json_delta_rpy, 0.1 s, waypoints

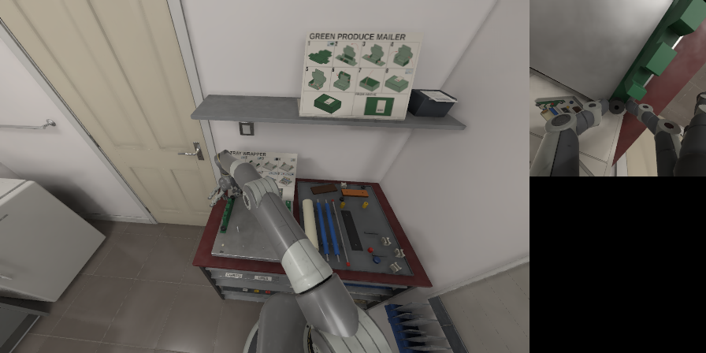R 687 432 64, 0 0 -100, -49 87 0, 26, tips 0 -27 176, 30 125 157, 0 23 178, -30 125 157. Base. Camera 22 165 891, 72 7 -69, 10 -99 0

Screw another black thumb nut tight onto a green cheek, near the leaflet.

{"arm": {"position": {"x": 0.5, "y": 0.2, "z": 0.6}, "rotation": {"roll": 0.0, "pitch": 0.0, "yaw": -0.1}, "grip": 0.05, "thumb": {"thumb_x": 0.0, "thumb_y": 7.1, "thumb_z": -2.3}, "index": {"index_x": 0.0, "index_y": -3.0, "index_z": 3.0}, "middle": {"middle_x": 0.0, "middle_y": -12.2, "middle_z": -4.4}, "ring": {"ring_x": 0.0, "ring_y": -3.0, "ring_z": 3.0}}}
